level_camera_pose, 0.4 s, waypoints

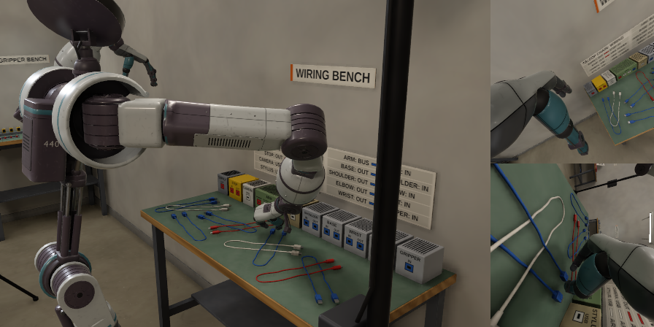R 90 704 1619, 24 71 66, -93 -1 36, 14, tips 22 34 153, 23 82 155, 9 54 93. L -455 177 1924, 0 100 0, -80 0 -60, 119, tips 21 14 152, 30 -130 154, 6 -130 154. Base. Camera 739, 0 27 96, 100 2 0
R522676655524571566407499536014t500500500i500500500m500500500 L386544731500600500420500440119t500500500i500500500m500500500 B500500500

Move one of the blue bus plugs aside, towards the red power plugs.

R522679654527571565408499539012t499502500i501498499m500500499 B500499500
